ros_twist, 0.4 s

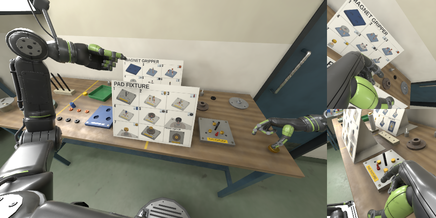R 426 -367 1015, -52 52 -68, 70 71 0, 40, tips 15 9 124, 15 84 125, 7 43 74, -10 40 66, -21 39 59. L 494 241 1291, 25 -95 -18, -85 -30 43, 27, tips 15 -16 125, 15 -74 126, 6 -43 75, -10 -41 66, -21 -40 60. Base. Head 10 44. Camera 104 14 1430, 71 13 -69, 17 -98 0

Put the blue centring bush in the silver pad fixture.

right_twist: {linear: {x: 0.000, y: 0.001, z: 0.000}, angular: {x: 0.00, y: 0.00, z: 0.00}}
right_gripper: {position: 0.040}
right_thumb: {thumb_x: 0.000, thumb_y: 0.000, thumb_z: 0.000}
right_index: {index_x: 0.000, index_y: 0.000, index_z: 0.000}
right_middle: {middle_x: 0.000, middle_y: 0.000, middle_z: 0.000}
right_ring: {ring_x: 0.000, ring_y: 0.000, ring_z: 0.000}
right_little: {little_x: 0.000, little_y: 0.000, little_z: 0.000}
left_twist: {linear: {x: 0.017, y: 0.199, z: -0.128}, angular: {x: 0.31, y: 0.10, z: 0.48}}
left_gripper: {position: 0.011}
left_thumb: {thumb_x: 0.001, thumb_y: -0.025, thumb_z: -0.002}
left_index: {index_x: 0.001, index_y: 0.014, index_z: -0.002}
left_middle: {middle_x: 0.000, middle_y: 0.000, middle_z: -0.003}
left_ring: {ring_x: 0.000, ring_y: 0.000, ring_z: 0.000}
left_little: {little_x: 0.000, little_y: -0.001, little_z: -0.004}
cmd_vel: {linear: {x: 0.000, y: 0.000}, angular: {z: 0.000}}
head: {pan: 0.00, tilt: 0.00}
